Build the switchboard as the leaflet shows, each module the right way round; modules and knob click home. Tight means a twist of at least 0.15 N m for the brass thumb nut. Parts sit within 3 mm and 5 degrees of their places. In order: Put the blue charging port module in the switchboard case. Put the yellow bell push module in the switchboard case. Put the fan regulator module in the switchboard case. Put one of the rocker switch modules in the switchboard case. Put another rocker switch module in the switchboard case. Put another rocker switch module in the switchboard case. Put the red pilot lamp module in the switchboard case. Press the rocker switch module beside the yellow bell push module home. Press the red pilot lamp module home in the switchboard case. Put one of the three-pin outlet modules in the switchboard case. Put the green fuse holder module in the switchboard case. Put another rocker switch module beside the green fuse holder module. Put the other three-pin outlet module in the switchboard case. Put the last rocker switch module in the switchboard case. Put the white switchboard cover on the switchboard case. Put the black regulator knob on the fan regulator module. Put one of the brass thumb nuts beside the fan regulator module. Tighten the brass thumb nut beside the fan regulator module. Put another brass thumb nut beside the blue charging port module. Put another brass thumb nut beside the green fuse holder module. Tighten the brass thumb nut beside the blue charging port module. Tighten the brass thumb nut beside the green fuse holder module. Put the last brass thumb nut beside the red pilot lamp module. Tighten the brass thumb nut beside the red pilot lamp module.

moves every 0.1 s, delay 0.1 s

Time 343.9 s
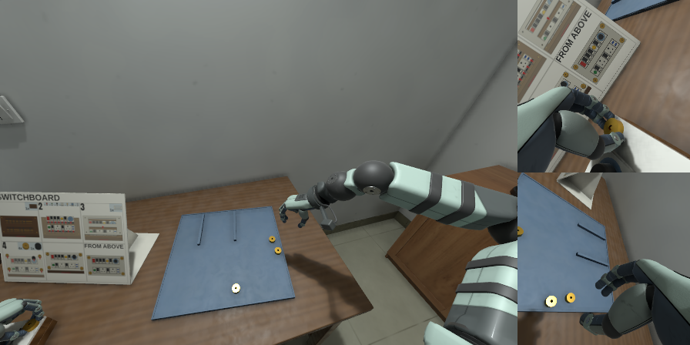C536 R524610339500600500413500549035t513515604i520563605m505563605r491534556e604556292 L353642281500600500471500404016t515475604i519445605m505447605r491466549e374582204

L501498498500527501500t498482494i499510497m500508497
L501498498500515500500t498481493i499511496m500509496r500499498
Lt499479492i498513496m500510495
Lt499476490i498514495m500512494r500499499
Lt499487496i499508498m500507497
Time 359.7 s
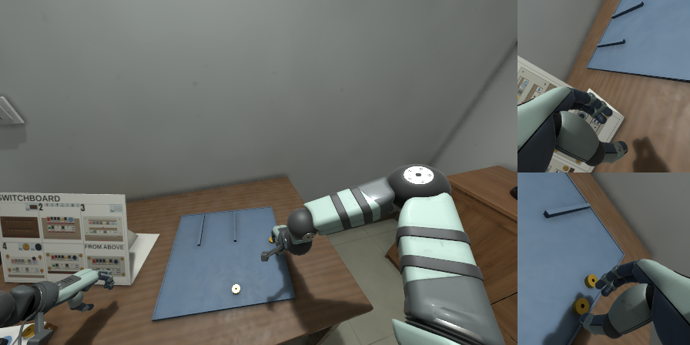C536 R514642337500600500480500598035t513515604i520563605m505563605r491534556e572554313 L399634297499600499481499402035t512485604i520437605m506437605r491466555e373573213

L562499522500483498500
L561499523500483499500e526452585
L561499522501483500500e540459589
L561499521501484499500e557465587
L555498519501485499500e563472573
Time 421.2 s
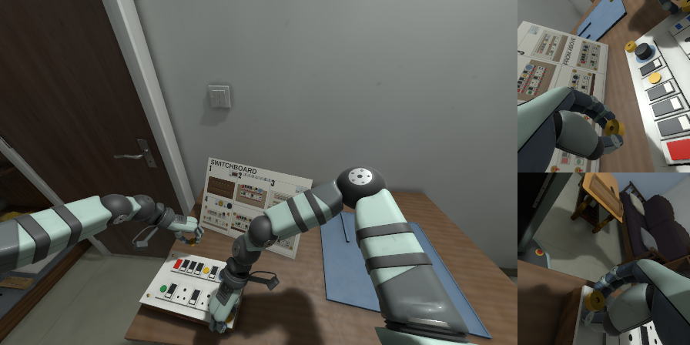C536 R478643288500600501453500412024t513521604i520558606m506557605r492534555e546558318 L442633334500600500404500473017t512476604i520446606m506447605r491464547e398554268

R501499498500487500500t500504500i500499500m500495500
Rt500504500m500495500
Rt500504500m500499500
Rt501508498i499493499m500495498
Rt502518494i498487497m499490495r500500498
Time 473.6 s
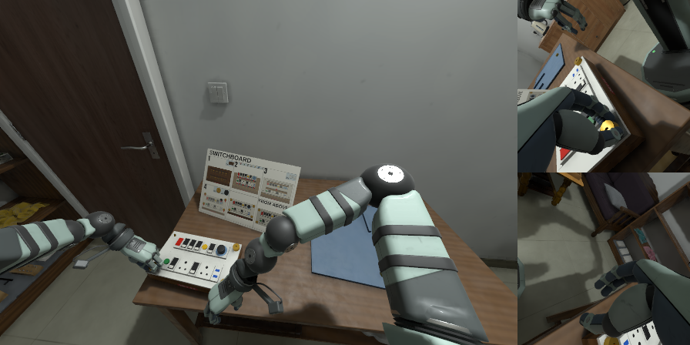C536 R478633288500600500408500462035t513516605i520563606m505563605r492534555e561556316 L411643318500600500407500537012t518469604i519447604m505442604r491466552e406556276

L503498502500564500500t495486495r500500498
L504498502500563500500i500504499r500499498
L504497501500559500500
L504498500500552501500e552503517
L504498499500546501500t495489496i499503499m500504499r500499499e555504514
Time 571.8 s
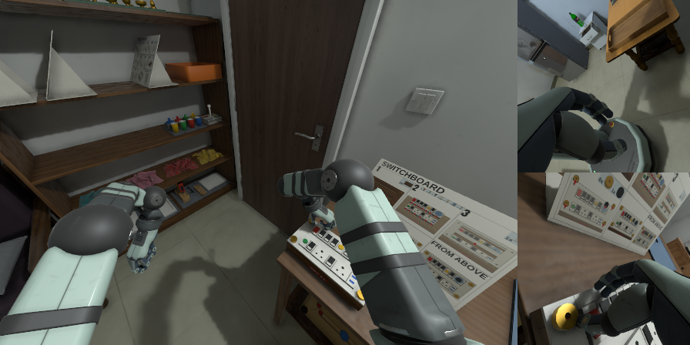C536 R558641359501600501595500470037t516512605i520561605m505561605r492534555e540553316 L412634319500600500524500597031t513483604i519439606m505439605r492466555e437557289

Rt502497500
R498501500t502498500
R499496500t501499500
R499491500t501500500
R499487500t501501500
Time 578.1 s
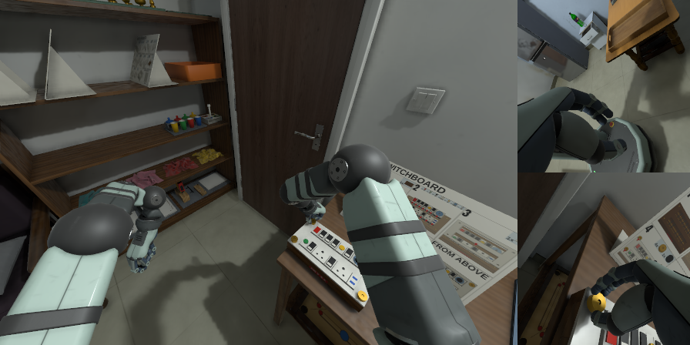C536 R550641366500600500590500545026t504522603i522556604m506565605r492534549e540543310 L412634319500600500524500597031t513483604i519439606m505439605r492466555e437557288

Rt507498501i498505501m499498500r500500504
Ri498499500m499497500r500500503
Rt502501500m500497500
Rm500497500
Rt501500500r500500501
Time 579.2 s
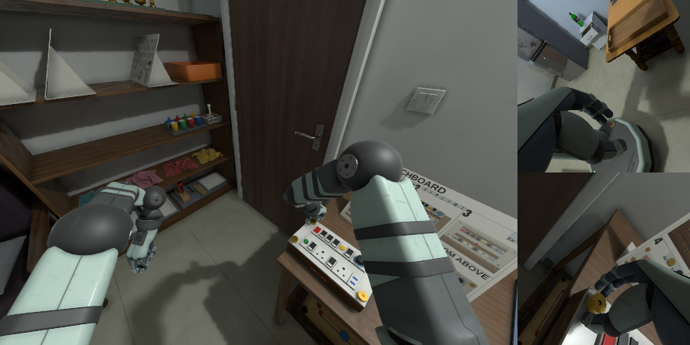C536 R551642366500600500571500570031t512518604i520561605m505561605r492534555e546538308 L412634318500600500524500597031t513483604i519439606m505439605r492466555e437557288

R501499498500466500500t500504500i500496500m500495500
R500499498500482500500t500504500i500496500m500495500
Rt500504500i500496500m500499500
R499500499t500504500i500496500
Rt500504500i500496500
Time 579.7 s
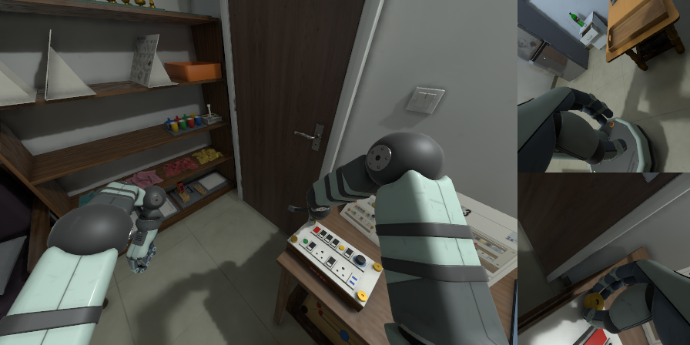C536 R551642365501600500546500589020t512523604i520555605m505557606r492534555e552535306 L412634319500600500524500597031t513483604i519439606m505439605r492466555e437557288

Rt500499500i500495500
Rt501504499i499498500m500496499
Rt502515496i499494498m500491497r500500498
Rt502520493i498492497m500489496
Rr500500497
Rt502520493i498491497m499489496
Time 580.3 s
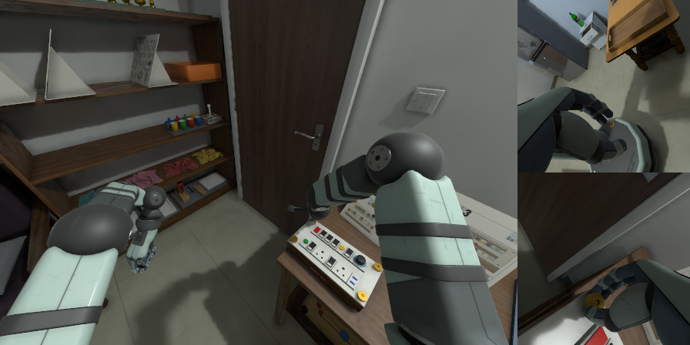C536 R551642365500600500546500589016t512526604i520553605m506556605r492534553e552535306 L412634319500600500524500597031t513483604i519439606m505439605r492466555e437557288

Ri499490497r500500498
R500499499501506500500t503520493m499488496r500500498
R500499499500518500500t503522492i498489496m499487495r500500498
R500499499500526500500t503524491r500500498
R500499499500529500500t505526489i497488496m500485494r500500498
R501499499500529499500t507526489r500500498
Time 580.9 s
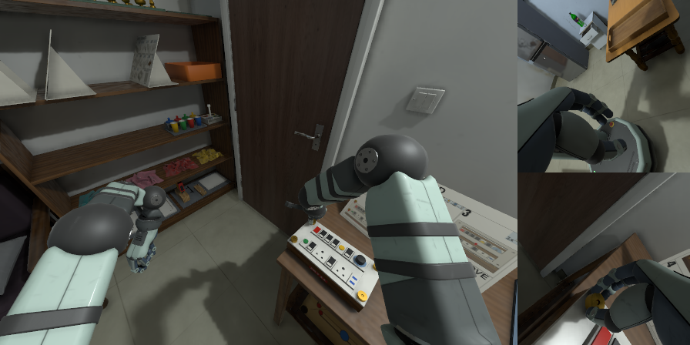C536 R551642366500600500567500574015t508526604i520552605m504556606r492534550e546538308 L412634319500600500524500597031t513483604i519439606m505439605r492466555e437557288

R501498498500530499500t510526489m500484493r500501498
R501498497500523500500
R501499497500512500500t514526489m498483492
Rt517526489r500501499
hold
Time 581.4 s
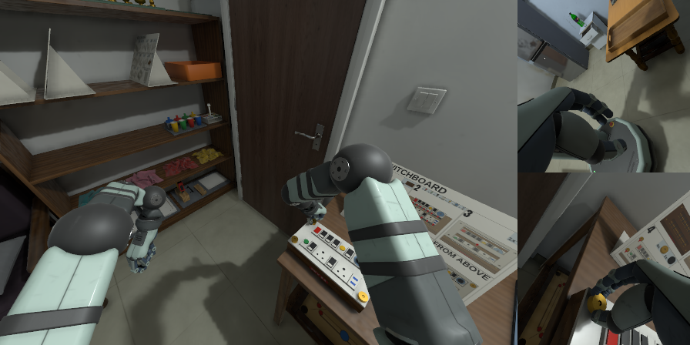C536 R551642366500600501589500545014t504527603i520549605m506557606r492535548e540543310 L412634318500600500524500597031t513483604i519439606m505439605r492466555e437556287

Rt505513496i499496498m500490497
Rt491498500i501500500m501500500r500499501
Ri500501500
Rt492498499i500501500m500500499
Rt495499499i499501500m500500499
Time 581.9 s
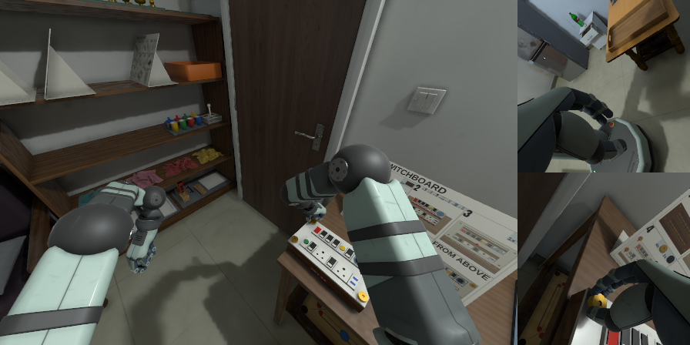C536 R551642366500600501589500545017t507526604i521550605m506559606r492534548e540543310 L412634318500600500524500597031t513483604i519439606m505439605r492466555e438556288

Rt497499499i499501500
Rt499495500i499505500m500504500
Rt504492501i499511500m499506500r500500503
Rt507493501i499510499m499505499r500499505
R500499499t507496501i499508500m499500500
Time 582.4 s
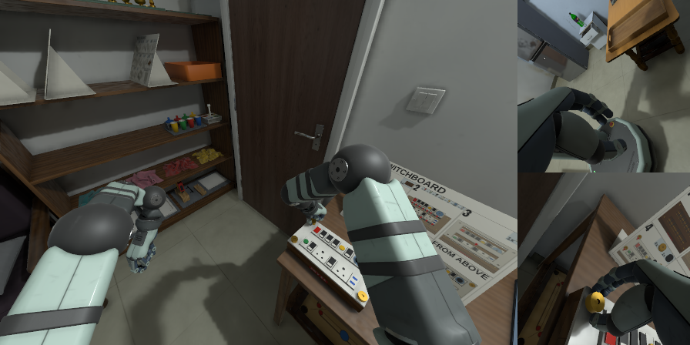C536 R551642365500600500590500544029t505520604i520558605m506564606r492534550e540543310 L412633318500600500524500597031t513483604i519439606m505439605r492466555e437557288

Rt505499500i500502500r500500504
Rt503500500i500499500m500497500
Ri500498500r500500502
Rr500500501
Rm500499500
hold
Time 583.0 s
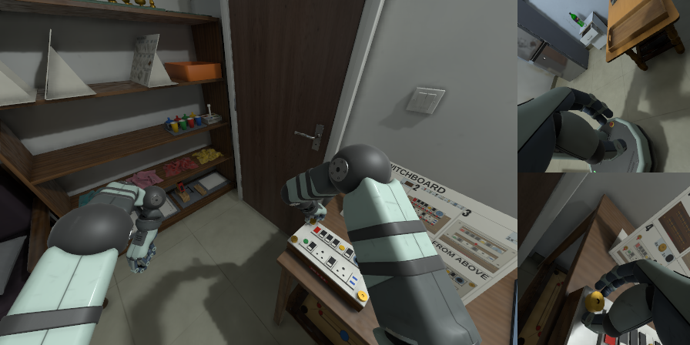C536 R551642365500600500589500545031t512518604i520562605m505561605r492534555e540543310 L412634319500600500524500597031t513483604i519439606m505439605r492466555e437557288

hold
hold
hold
R500499500
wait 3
R500491499t501496501i500504501m500504500
R501483499t501492501i500507501m500508500
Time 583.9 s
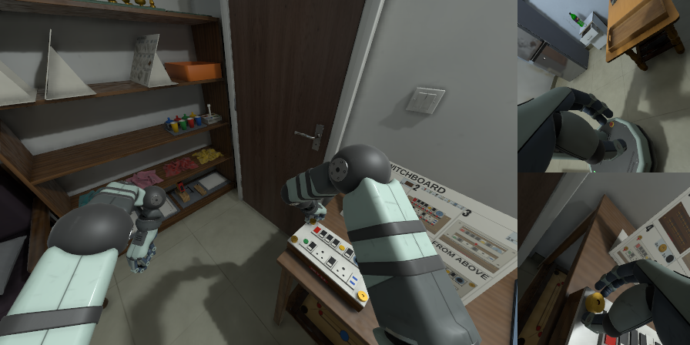C536 R551641366500600500589500545032t512517604i520562605m505562605r492534555e540542310 L412634318500600500524500597031t513483604i519439606m505439605r492466555e437557288

R507476498t500489500i500510500m500511500
R516472497t500488500i500511500m500512500
R532470496t500488500i500512500m500511500
R545471496t500490500i500510500m500509500
R552472495
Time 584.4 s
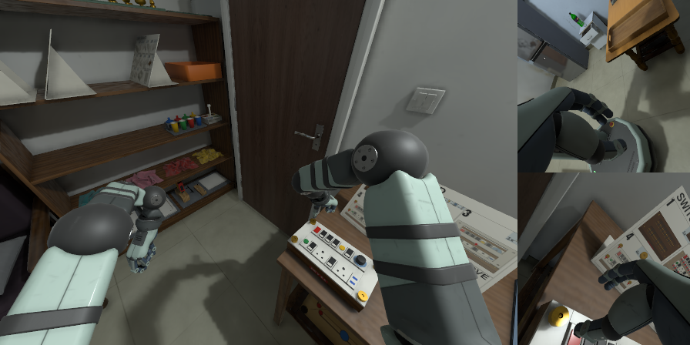C536 R563627365500600500589500545065t513501605i520578606m505578606r492534555e550532304 L412634319500600500524500597031t513483604i519439606m505439605r492466555e437557288

R551473495
R544477496
R534482497500500500500
R518490498
R506496498
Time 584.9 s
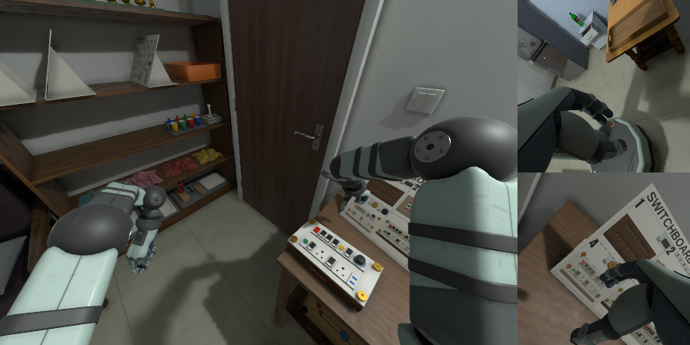C536 R583617364500600500589500545070t512498605i520581606m506580605r492534555e561527297 L412633319500600500524500597031t513483604i519439606m505439605r492466555e437557288

hold
hold
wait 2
R498499499
hold
hold
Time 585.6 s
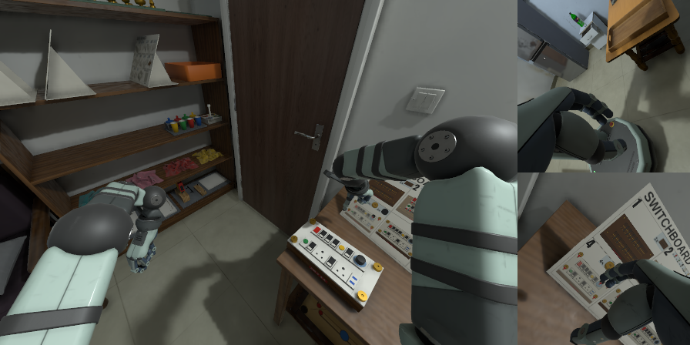C536 R583617364500600500589500545070t512498605i520581606m506580605r492534555e561527297 L412634319500600500524500597031t513483604i519439606m505439605r492466555e437557288

hold
hold
R500499498
hold
hold
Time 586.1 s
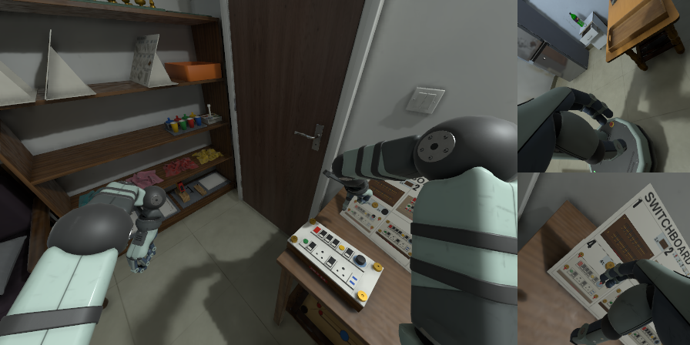C536 R583617364500600500589500545070t512498605i520581606m506580605r492534555e561527297 L412634319500600500524500597031t513483604i519439606m505439605r492466555e437557288

hold
hold
hold
hold
hold
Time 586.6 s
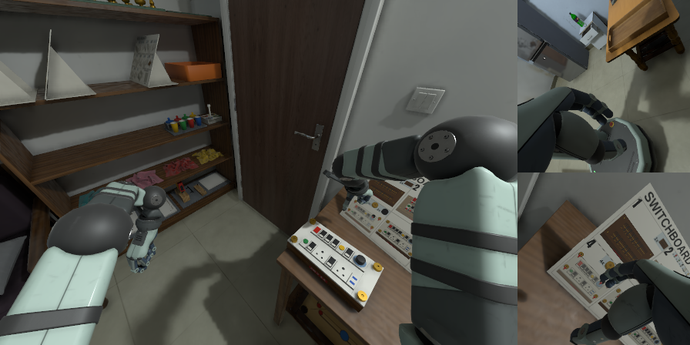C536 R583617364500600500589500545070t512498605i520581606m506580605r492534555e561527297 L412634319500600500524500597031t513483604i519439606m505439605r492466555e437557288

done
